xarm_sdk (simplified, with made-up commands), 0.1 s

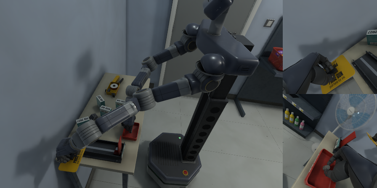R 422 233 35, 0 0 -100, 12 99 0, 6, tips 15 31 125, 16 59 126, 6 45 64, -10 42 57, -21 41 53. L 657 484 159, -1 0 -100, -100 10 1, 10, tips 15 -37 125, 22 -61 125, 4 -61 125, -12 -56 122, -28 -58 109. Base. Camera 384 846 844, -1 -76 -65, -100 -4 7
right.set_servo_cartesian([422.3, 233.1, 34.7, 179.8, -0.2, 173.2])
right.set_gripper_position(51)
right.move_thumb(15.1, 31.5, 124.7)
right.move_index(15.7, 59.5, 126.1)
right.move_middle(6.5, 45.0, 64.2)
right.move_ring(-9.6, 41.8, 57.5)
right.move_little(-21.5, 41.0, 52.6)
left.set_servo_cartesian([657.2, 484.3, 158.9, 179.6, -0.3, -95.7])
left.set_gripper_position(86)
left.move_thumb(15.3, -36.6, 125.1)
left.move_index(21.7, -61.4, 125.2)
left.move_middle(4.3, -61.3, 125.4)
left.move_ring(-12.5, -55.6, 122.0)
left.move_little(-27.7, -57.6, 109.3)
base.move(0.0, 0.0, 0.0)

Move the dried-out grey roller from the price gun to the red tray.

right.set_servo_cartesian([422.1, 232.8, 36.2, 179.8, -0.2, 173.2])
right.set_gripper_position(119)
right.move_thumb(15.1, 24.5, 124.7)
right.move_index(14.7, 67.5, 126.1)
right.move_middle(6.5, 45.0, 65.1)
right.move_ring(-9.7, 41.9, 58.8)
right.move_little(-20.7, 40.2, 53.2)
left.set_servo_cartesian([657.2, 484.4, 159.0, 179.6, -0.3, -95.7])
left.set_gripper_position(0)
left.move_thumb(17.6, -47.4, 122.0)
left.move_index(21.2, -54.5, 123.1)
left.move_middle(4.6, -56.8, 123.7)
left.move_ring(-12.4, -55.4, 121.9)
left.move_little(-27.6, -57.5, 109.3)
